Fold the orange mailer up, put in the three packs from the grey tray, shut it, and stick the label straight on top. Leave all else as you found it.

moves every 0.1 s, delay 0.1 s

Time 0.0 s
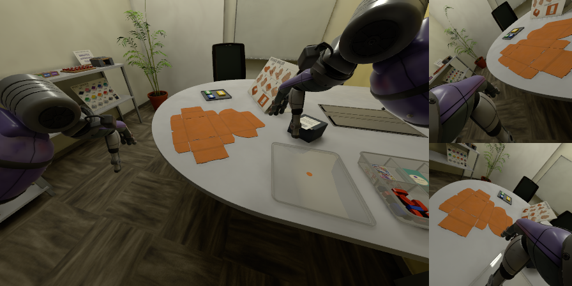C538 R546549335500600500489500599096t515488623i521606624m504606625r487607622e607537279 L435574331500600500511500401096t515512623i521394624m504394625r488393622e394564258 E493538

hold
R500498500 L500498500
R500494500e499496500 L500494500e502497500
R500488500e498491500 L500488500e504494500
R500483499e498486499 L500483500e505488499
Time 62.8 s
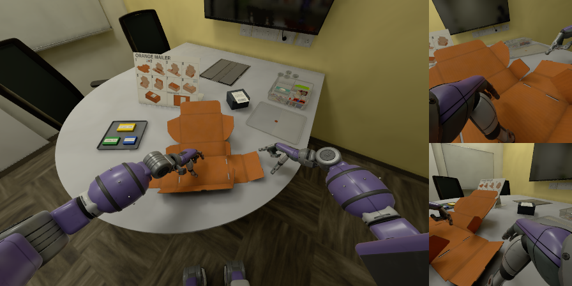C553 R559641334443582496471485594070t515488623i515601625m506543574r490540566e599591242 L483648330538593496471508405051t515498624i515408625m506456574r490460566e409589255 E494552

R506503498494513506500 L501501498497486495500
R506507497492515509500 L502502497496483494500
R502512497492513510500 L502501498496482494500
R495524498490509512500 L502502497496482494500
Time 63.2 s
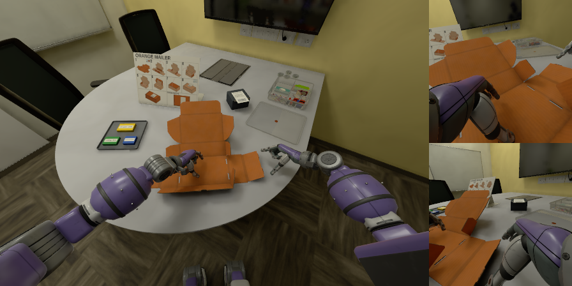C553 R561642334435576499487491599070t515488623i515601625m506543574r490540566e598592239 L484648330544590499489505401051t515498624i515408625m506456574r490460566e413595248 E494552

R488531499490506513500 L502503497496483494500
R477524499494503509500 L501508499498490496500
R470512498 L501513500499496498500
R469504498500501500500 L501516500e504502501
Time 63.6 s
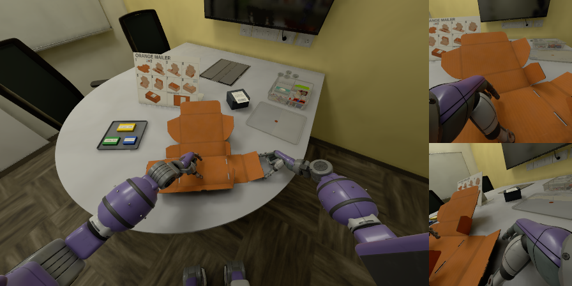C553 R554652333424565496495500600070t515488623i515601625m506543574r490540566e590597241 L485650329550586505508501400051t515498624i515408625m506456574r490460566e418599242 E494552

R473502498499502500500 L501515499
R481499499496503500500 L501513498t499499500
R487497500492504501500i500505498 Li500500501
R493495502489505501500 Lt496498501
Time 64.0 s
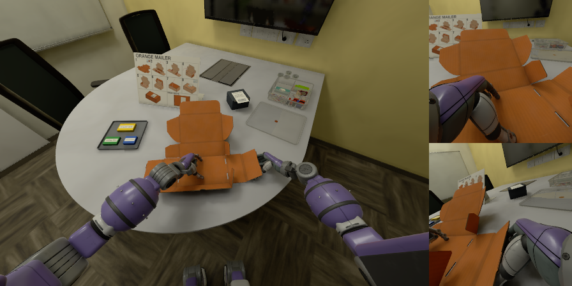C553 R544652332424565496498504600070t515488623i515601625m506543574r490540566e590598240 L485652330551586505508501400053t518500624i516408625m506456574r490460566e418599244 E494552

R494494503487504501500i500504499 Lt496497501
R492495503488497501500i500504499 Lt495497501
R489494504490491502500t503501501 Li499499500
R487486504492491507500t504501501 Lt494497500
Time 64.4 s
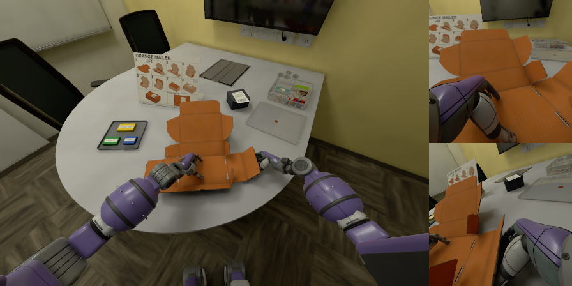C553 R541650332423562486498520598072t512487622i515605624m506543574r490540566e591596246 L485652330551586505508501400052t518500625i516409626m506456574r490460566e418599244 E494552

R486476503492495511500t505502501 Lt494496500
R484475502491501514500t506502501 Lt493496500
R483480502489506514500 Li499499499
R482487501489510514500t505501501 Lt493495499
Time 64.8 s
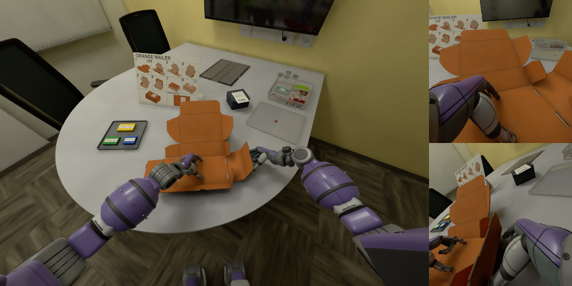C553 R535641332415548476490530595071t514488623i515605624m506543574r490540566e590596250 L485652330551586505508501400052t517500625i515409626m506456574r490460566e418599244 E494552

R483491500490512514500
R484495499492512513500 Lt492495500i499499500
R485497499493513513500 Lt492494500
R484499500493514512500t501501501
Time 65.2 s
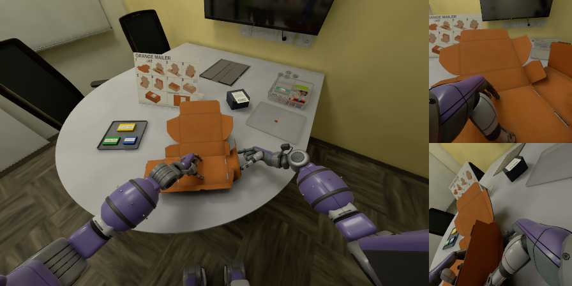C553 R528637332406530483497540591071t517488623i515605624m506543574r490540566e588598246 L485652330551586505508500400053t517499624i515408625m506456574r490460566e418599244 E494552

R485500502493514511500 Lt492494500
R489503513490512509500t499501500
R494506525486508507500
R496507534483505505500 Lt491494500
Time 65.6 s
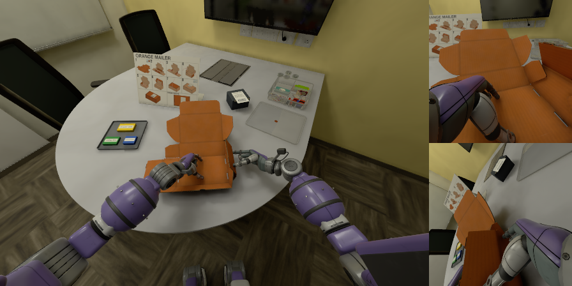C552 R522636336401512500506553585072t517487623i515605624m506543574r490540566e581602245 L485652330551586505508500400052t516499624i514407625m506456574r490460566e418599244 E494552

R496508533483504504500t499502501 Li500501501
R497507533483505504500
R496507531484503504500t498502501
R494506522490495503500 Lt491493500
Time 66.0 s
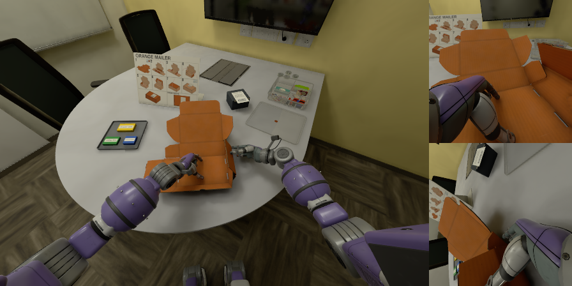C553 R521639347400506503506570571072t516487623i515605624m506543574r490540566e578601256 L485652330551586505509501400052t516499624i514408626m506456574r490460566e418599244 E494552

R492504512496486503500 Li501501500
R491502506499482503500t500503501
R491501504500482503500t500507502i500497501 Lt491492501
R494499500504487502500t501511502i500492501 Lt490492501
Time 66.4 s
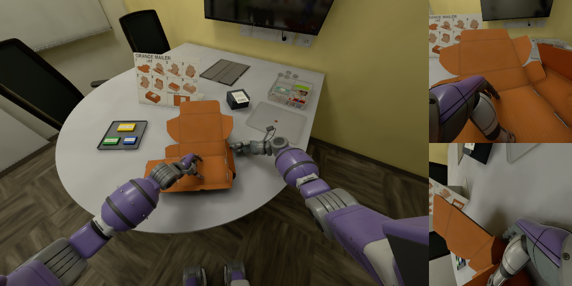C553 R518640353401499485490576564072t514487623i515604624m506543574r490540566e569594276 L485652330551586504509500400052t516499624i515408626m506456574r490460566e418599244 E494552

R497497496508493501500t500512501i500488501
R499497493510497501500t500509501i500499500
R499497492510498501500t498507502i500498500m500500499r500500499 Lt490491499
R499497492510497501500t498504502i500499501m500500498r500500498
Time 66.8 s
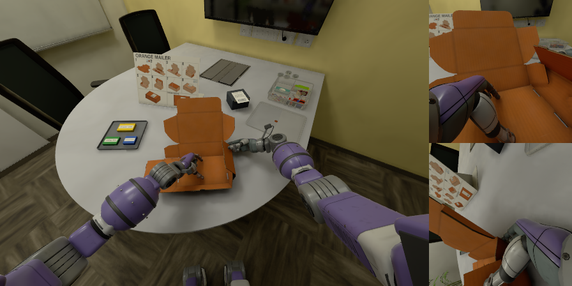C553 R516638351403499475482570569057t517497624i515595626m506543574r490540566e569594277 L485652330551586504508499400052t515499625i515408626m506456574r490460566e418599244 E494552

R498496492510497501500t499508500i501491501m500500497
R498496492508495500500r500500498
R497496492506494498500t498504499
R497496493505492497500t497502500i500495500
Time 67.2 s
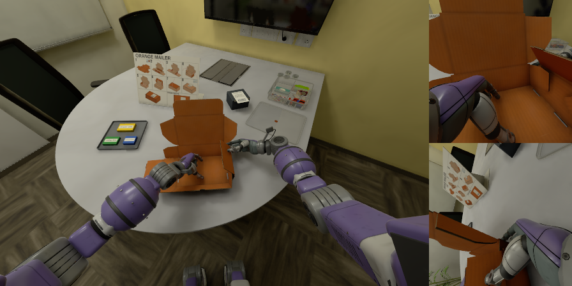C553 R516637347405503469477559577048t518505625i515592626m506543571r490540564e570596272 L485652330551586504509500400052t515499624i515407626m506456574r490460566e418599244 E494552

R496496492504493497500t498503500i500494500 Lt490491499i499502499
R495499493506500499500m500500499
R494502493508509501500t500502500i500493501 Li499502500
R494504492510514503500i500493501r500501499e504517462
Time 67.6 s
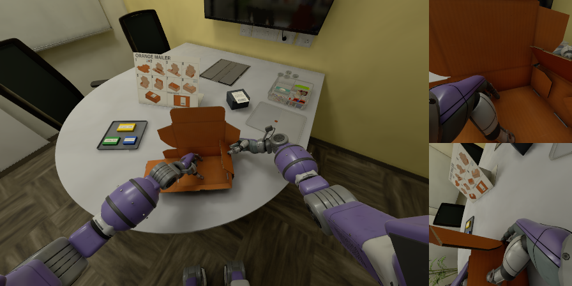C553 R515636344406509466476554581045t517507625i515592626m506544571r490540563e572598267 L485652330551586504508499400053t515500624i515408624m506456574r490460566e418599244 E494552

R494505492510516504500t497504500i500493500 Lt491490500
R494505493510516504500t497505500i500492500m500500499r500500499 Lt491490500
R494505494509515503500t497506500i501491500m500500498r500500498 Li499503501
R496504495506510502500t497507499i501489500 Li500503501
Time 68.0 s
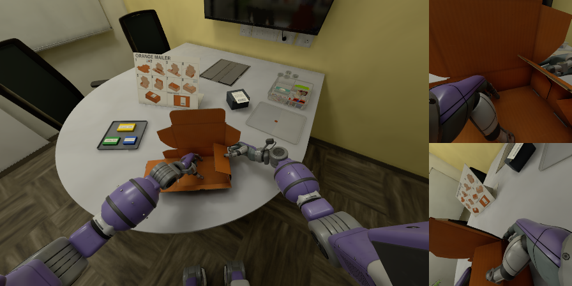C553 R513637342401508489493541591043t519509625i515590626m506544570r490541562e571604253 L485652330551586504508500400053t515499624i515407625m506456574r490460566e418599244 E494552

Rt497508499i501488500m500500497r500501498
R497503499t496508499i501486500r500501498 Lt492489500
Rt495506500i500487501m500500497r500501497 Li500504500
Rt495505500i500489501 L500510498501500502500t492492501i500501501
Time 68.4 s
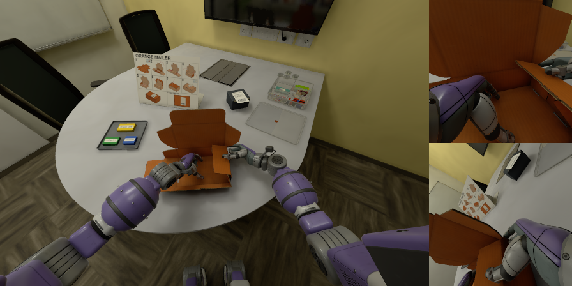C553 R512637342400507495497537593042t521510624i515591625m506544567r490542560e570605251 L485652330551586504508500400052t515499624i515408625m506456574r490460566e418599244 E494552

Rt495502500i500492500m500500501r500499501 L499494496504501504500t492498501i500494500
Rt495496500i500497500m500500506r500499505 L499475494506501505500t492505500i500488499
Rt496493500i500502500m500499507r500498507 L504461488508501506500t495511498i500488498
Rt496494500i500504500m500500506r500499506 L511461480506501506500t504512498
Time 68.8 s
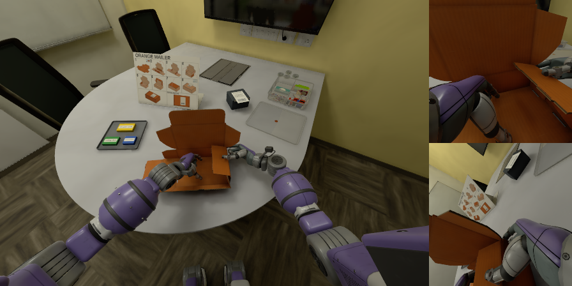C553 R512637341400506494497537593045t520506625i515588626m506543569r490541561e570605250 L485645328547588508508505400059t508501625i515398625m506456574r490460566e417599240 E494552

Rt495495500m500501504 L515467472506501506500t507509499e501503484
Rt494498500m500501502 L515474468506500506500e503505480
Rt494500500 L513487465508500505500t503502500e505506471
Rt495507500i500495500m500500499r500500499 L511498467511500504500e507507464
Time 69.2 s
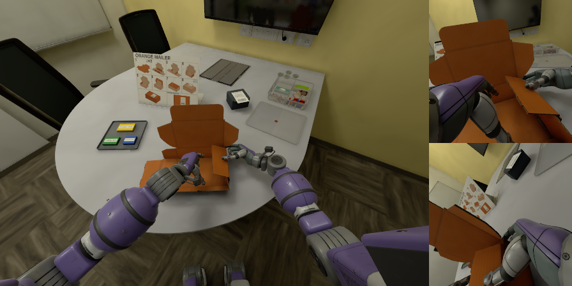C553 R512637341400506495497537593053t520500625i515592626m506544574r490540566e569605250 L490633317539591516507514401071t514512623i515396624m506456574r490460566e418601231 E494552

Rt496512500i500489500m500500497r500500497 L509509477514500503500e509506462
Rt497517500i501485500 L506514490515500502500e511505469
Rt496512501i500491501m500500497r500500497 L504509508511501501500
Rt496509500m500500497r500500497 L502501522505501500500
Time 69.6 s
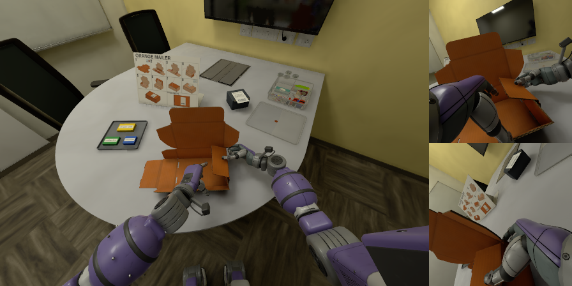C553 R512637341400506494497537593043t520506625i515584626m506544571r490540563e569605250 L493636310536587533506533406071t515512623i515396624m506456574r490460566e421604220 E494552

Rt495504500i500499500m500500497 L502495529502501500500
Rt495502499i500501499m500500497r500501497 L505495527501502499500
Rt495501499i500502499r500501499 L514497519499506498500
Rt495500500i500503500m501500500r500501500 L521500510497508497500t501498501
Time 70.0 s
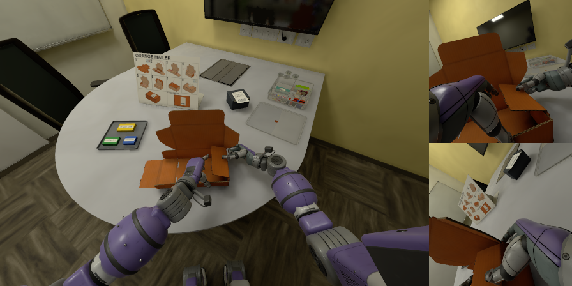C553 R512637341400507494497537593043t520506625i515584626m506544568r490541560e569605250 L494634319537586535504536407073t514514623i515396624m506456574r490460566e423604227 E494552

Rt495500500m500500502r500500502 L518504506492505497500
Rt494499500i500503500m500500503r500500503 L511508505487500497500i502497499e503498522
Rt493501500i500501500r500499503 L507510503484498496500t501497501i504497500e504498521
Rm500500502 L506510502483497496500e504498519
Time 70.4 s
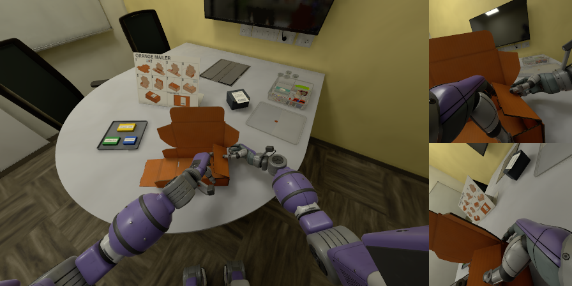C553 R513637342400506494497538593047t523504624i515589626m506544570r490541562e570605250 L501636323542588522501524403073t515514622i513396624m506456574r490460566e424603238 E494552

Rm500500502 L506510501484498495500i504498499
Rt493501500r500500501 L507510500484499494500t501497501
L507511499484500492500
Rm500500501r500500501 L507511499485501491500
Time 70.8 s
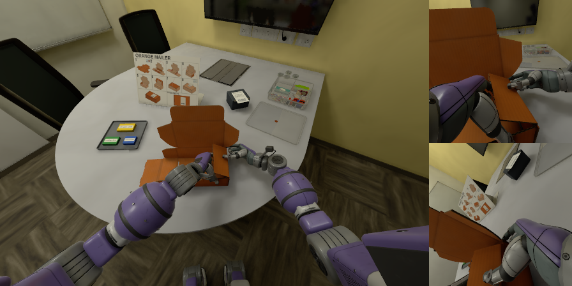C553 R512637342400506494497538593048t522504624i515590626m506544572r490540563e570605250 L502639322548587506505504400072t515512623i516394623m506456574r490460566e425603243 E494552

Rr500500501 L509511497485501491500i500500501
L511511496486501490500i498501501
R497505499502500499500t493500500 L513510495487500488500
R496508500503500498500 L513509494489500488500
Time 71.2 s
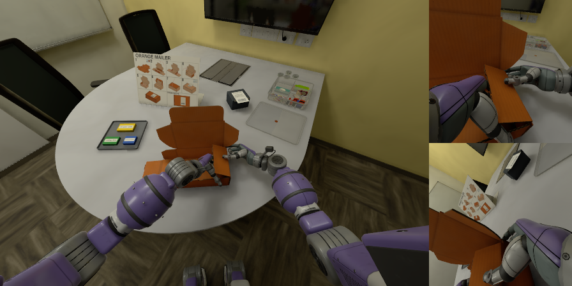C553 R512637342400506494497537593048t522504624i515590626m506544572r490540565e569605250 L507643320561578487502481402073t515512623i516394624m506456574r490460566e426601247 E494552

R495509500504500497500 L513506495492501492500
R494509500504500497500m500500501 L512503496496503498500t502498501
R495508499 L511501497498504500500
R495508498502500498500 L511501497498504501500
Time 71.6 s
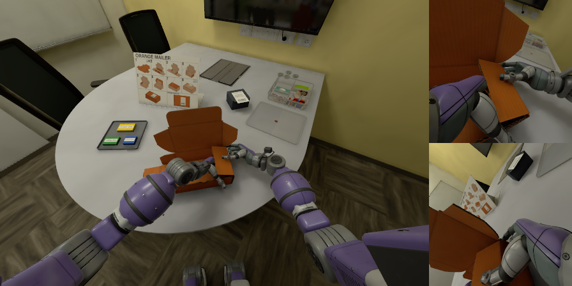C553 R512638342401509494497533594052t526500624i515590626m506544573r490540565e568605252 L510645318568570480499473404072t515512623i515394624m506456574r490460566e427601248 E494552

R496511498504500494500 L510500498
R495516497508499490500 Lt500497501
R495519497510498487500
R494521496510498487500
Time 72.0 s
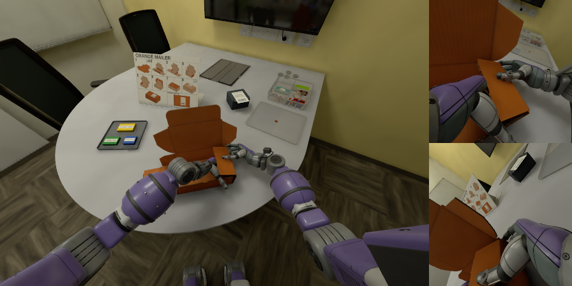C553 R512641343402516492497528596054t537497622i515590626m506544573r490540565e568605253 L512645318569569477497471404072t516512623i515394624m506456574r490460566e427601249 E494552

R493518496507499490500
R493515495
hold
R493513495503501496500
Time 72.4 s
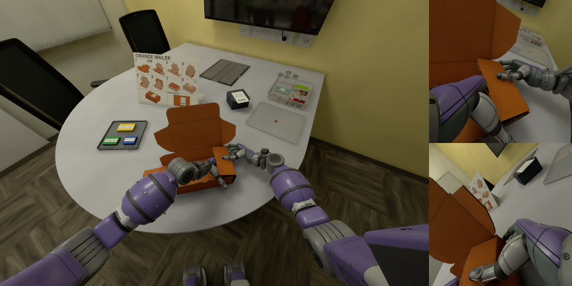C553 R512643343403523491496523597056t547496620i515590626m506544573r490540565e568605254 L512645318569568477497470405072t515512623i515394624m506456574r490460566e427601249 E494552

Li499500500
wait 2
R493506495499503501500
R493500495494504506500 L504498499t500498500
R494494496491505510500 L491498495500500505500i501499500
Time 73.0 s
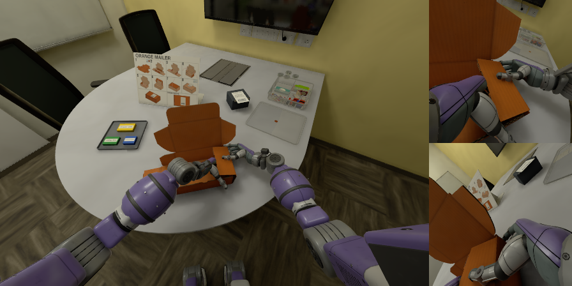C553 R512642343403522491496525597056t545496620i515590626m506544573r490540565e569605253 L512645318569568477497470405072t516512623i514395624m506456574r490460566e427601249 E494552

R494491497492505510500 L475498491500497508500t499499500e483496490
R497494498496504506500 L464497491501494512500e478495486
R499497500499503502500 L462497492503494514500t498501500
L467496492506494515500t499501499
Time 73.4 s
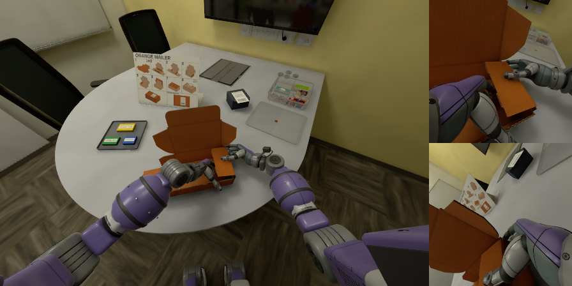C553 R511638342400508494497536593051t520501624i515591625m506544573r490540565e568605251 L501644315563576482506471404071t515511623i515394624m506456574r490460566e420600244 E494552

L474493494508495514500
L486491495511497511500
L496490497514498509500t501501500
L501490497516499508500
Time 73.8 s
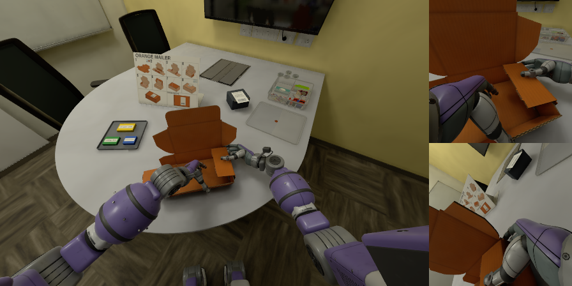C553 R511638342400508495498536593051t519501624i515591625m506544573r490540565e568606250 L492641313549587496516487402071t515511622i515394624m506456574r490460566e418600237 E494552

L502489497517499508500
L502489497517499507500
L503489497517499507500e506505483
L505490497517499506500e508505483
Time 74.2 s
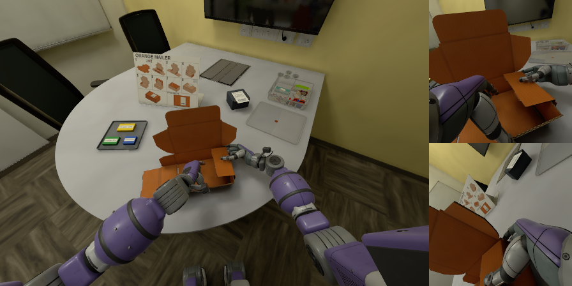C553 R511638342400508495498536593051t519501624i515591626m506544573r490540565e568606250 L492637313540590516518509402072t516512623i515394624m506456574r490460566e419602231 E494552

L507491498517499505500e510505482
L507492498517499505500e512505481
R500501500 L507493498516499505500e512505483
L505496498510500504500
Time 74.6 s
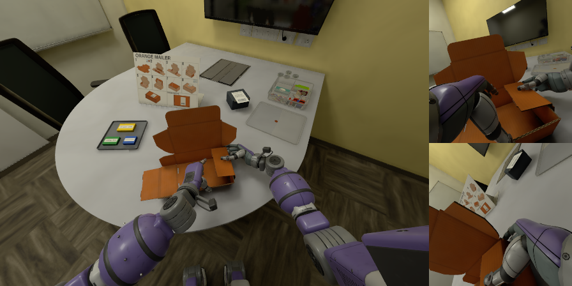C553 R511638342400508495498536593051t519501624i515591626m506544573r490540565e568606250 L494633313533586538517534408073t515513622i515394624m506456574r490460566e423604224 E494552

L502498500505500502500
L500499501
hold
hold
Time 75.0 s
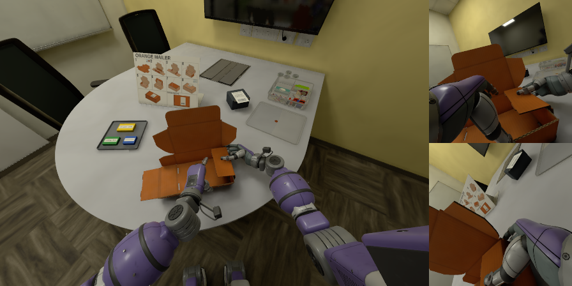C553 R511638342400508495498536593051t519501624i515591626m506544573r490540565e568606250 L495632313530583546516543411073t515513622i515394624m506456574r490460566e425605221 E494552

Lt500499501
hold
Lt500498500
L500501501499500500500
R500501497 L503503509497501499500t500498500
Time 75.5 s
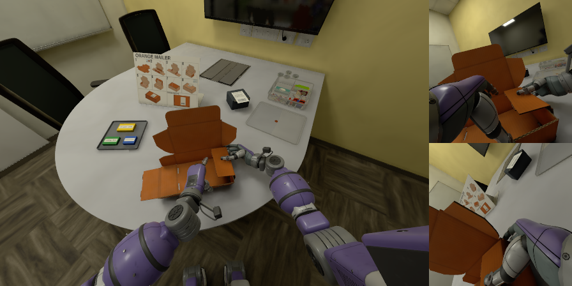C553 R511638342400508495498536593051t519501624i515591626m506544573r490540565e568606250 L495632313530584546516543411072t515512622i515394624m506456574r490460566e425605221 E494552

R499501495 L507505517495502498500
R499502496 L514505517495505497500t501497501
L520504512496508496500t501496501
L517505508492505496500t501496501
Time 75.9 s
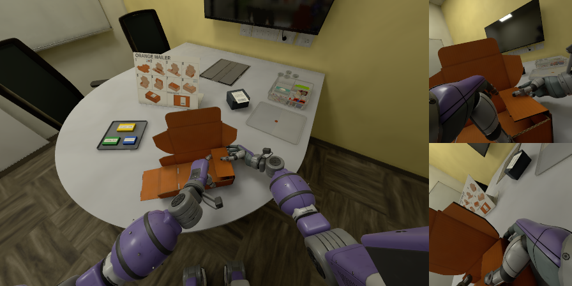C553 R510638341400508496499536593050t519503624i515591625m506544573r490540565e568606249 L499634318535585539513537408072t515512622i515394624m506456574r490460566e426605227 E494552

L509507506487500496500
L504509504484497495500
L502509503484497494500e503498516
L503509502484497493500i500501500e501497516
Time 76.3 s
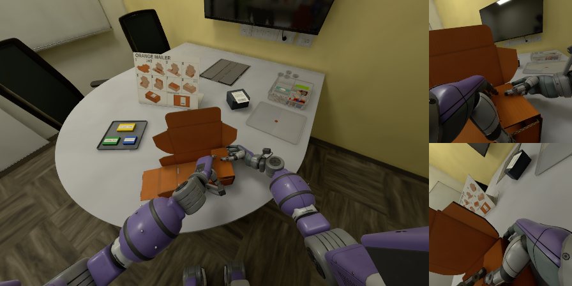C553 R510638341400508495499536593049t517504624i515591626m506544573r490540565e568606249 L503637319542588522515517403069t515509623i515394623m506456574r490460566e429605236 E494552

L503510502485498492500
L505511500486499491500
L506511499486500489500
R500500499 L509512498486501488500
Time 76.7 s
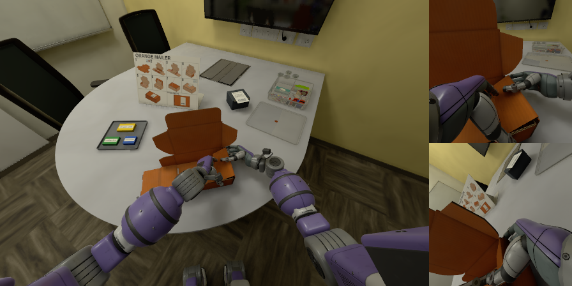C553 R510639341400508495498536593048t516504624i515590626m506544573r490540565e568606249 L505641319551586507518497402068t516509623i515397624m506456574r490460566e429605240 E494552

R500500500501500500500 L510511498488501488500i500497499
R500503500502499500500 L513510496489501487500
R500505500503499499500 L514509495491500486500
R500505500t499499500i500501500 L513506496493501490500
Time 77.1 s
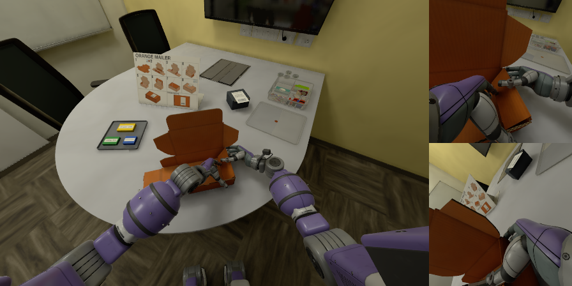C553 R510639341401509495498534594048t518503624i515589626m506544573r490540565e568606249 L511644317567573492514476404069t516508623i515392623m506456574r490460566e430604242 E494552

R500504500502500499500t497499500i500502500m500500502r500500502 L512504497496503495500
Rt495499500i500502500 L511502498498504499500t499501500i501503501
Rt494500500r500500501 L511501498498505500500t499503500i502505502
R499507499503498496500t493502500 Lt499503500
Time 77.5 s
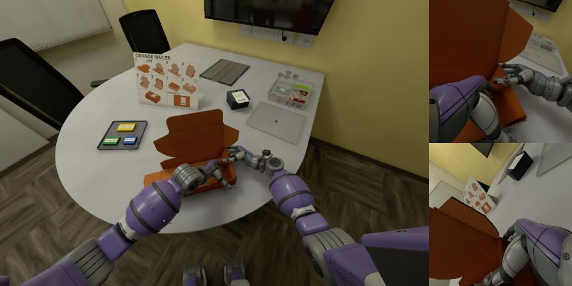C553 R511640341401510495498533595052t519500624i515591626m506543573r490540566e567606249 L513645317570571488511472405071t515509623i513391622m506456574r490460566e430604243 E494552

R498512499507497492500t493502500m500500503 L506500498t500502499i504505502
R498516498509496489500t491504500 L504500499500502499500
R498518497510497488500t487506501 Li504501501
R498517497507497492500t485507501m499501502 Lt500498501i503498500
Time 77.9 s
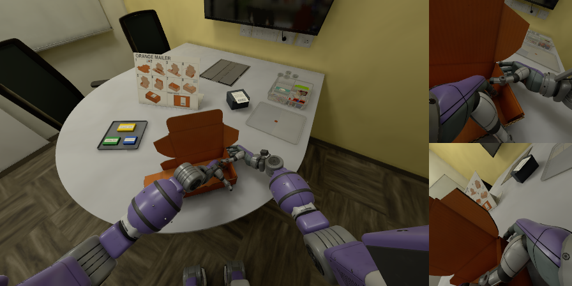C552 R511642341403524492498524597056t531496623i515591626m506543575r490540566e569605251 L515645316570570485509470405073t516515621i515399625m506456574r490460566e431604245 E494552

Rt480509502 Lt499496502i503496499
R498512497503499499500t475511502
Rt472513502 Lt498497501i503496499
Rt470514501m500500499
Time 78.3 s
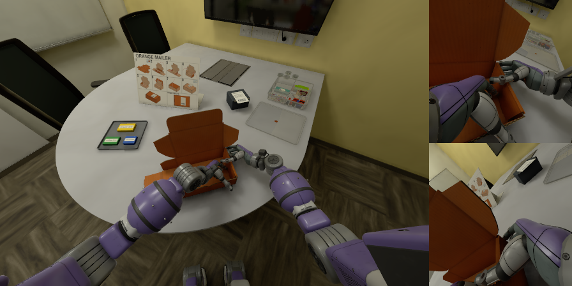C552 R511643342404528491498523597057t533495623i515591626m506544576r490540566e569605252 L515645316570570485509470405071t516512623i515397625m506456574r490460566e431604245 E494552

Rt468515500 Li503496498
Rt468516500 L502499503
Rt468515500m501500499 Li503497499
R498513496503500501500t469514499
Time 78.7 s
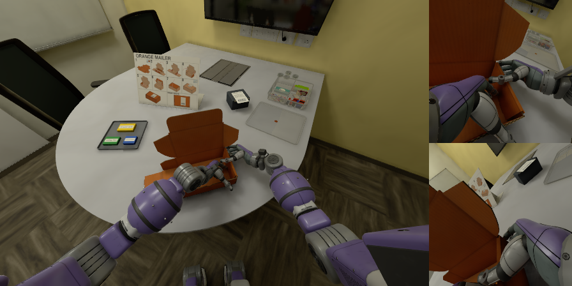C552 R511643342404528492498524597053t530499624i515591626m506544574r490540566e570605252 L515645316570570485509470405071t515512623i515396624m506456574r490460566e431604245 E494552

R498510497501501505500t469514499m501499500 Li503496498
R499505497498502509500t469515499m500499500 L502499503
R499501497496502513500t470514499 L504499503501500500500i503495498
R499499497495502513500t472514498 L507499502
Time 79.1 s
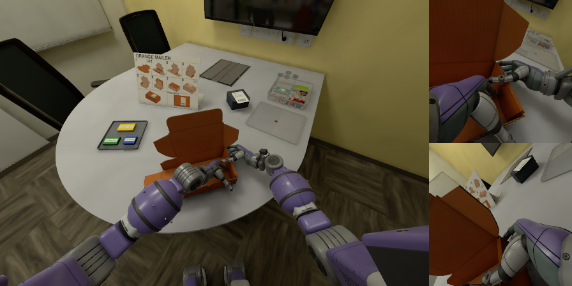C553 R511641341402519493499530595050t520502624i515591626m506544573r490540566e569605250 L515645316570570485510470405071t515512623i515396624m506456574r490460566e432604245 E494552

R499500498498501510500t474513497 L510500502500499500500i503494497
R498503498501500505500m500499502 L510500502t499499500i503493497
R498509497505498499500t482509498 L508500502i504493497
R497515497508497493500t485507498m500499503 L505500501500501499500
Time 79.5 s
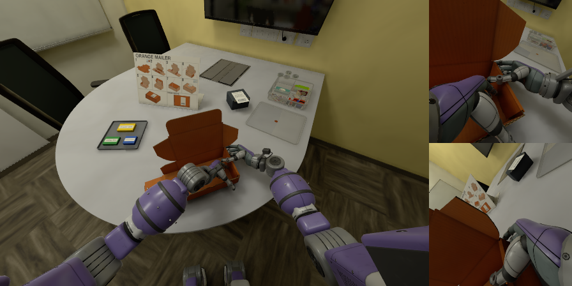C553 R511639342401513495499532595046t510506624i515591626m506544573r490540566e568606250 L517645316570570487512470405070t514511623i514395623m506456574r490460566e434605245 E494552

R497520496510496490500t485506498 Lt501501500
R497524495510496490500t484507498 Lt501502500i506494498
R497523495508497493500m500500503 Li506495498
Li506495498
